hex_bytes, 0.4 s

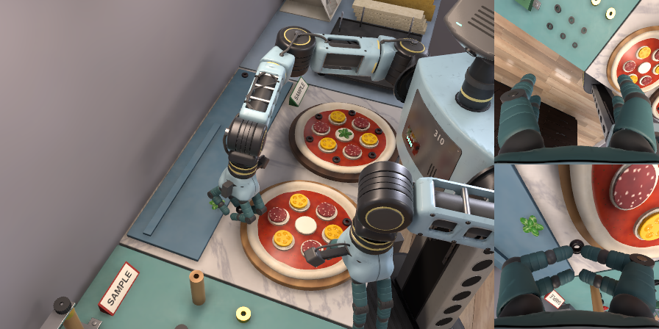R -13 905 681, -11 99 -13, 78 1 -63, 8, tips 19 -12 109, 19 13 109, -19 11 108, -19 -11 108. L 178 697 389, 0 100 0, -22 0 98, 112, tips 19 66 131, 19 -66 131, -19 -66 131, -19 66 131. Base. Camera 964, 1 73 68, 100 -2 0

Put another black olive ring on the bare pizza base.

781CA38287A77FE67CF458008008008008008008008008008008008008007FC801800800800000800800800800800800800800800800800800800800800
